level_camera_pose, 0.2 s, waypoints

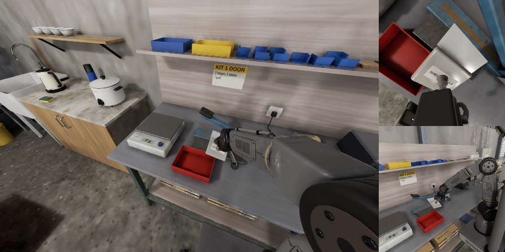R 141 505 410, -5 88 48, 83 -23 51, 0. Base. Camera 643, 0 66 75, 100 0 0
R535626352495588548583477551000 B500500500

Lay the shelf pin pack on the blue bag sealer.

B500510500
